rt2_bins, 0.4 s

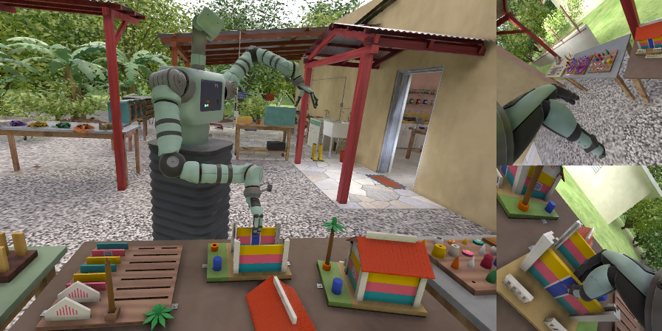R 419 -260 809, -1 -3 -100, 53 -84 2, 12, tips 13 27 105, 18 51 105, 4 52 106. L 435 354 1231, 0 0 -100, -100 0 0, 81, tips 13 10 103, 18 -89 104, 3 -90 105. Base. Camera 679 -1042 1280, -35 90 -27, 92 38 6

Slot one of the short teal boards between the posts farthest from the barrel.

0 128 128 137 128 128 128 199 128 128 128 128 128 128 128 128 127 128 128 128 128 128 128 0 128 128 128 128 128 128 128 128 128 128 128 128
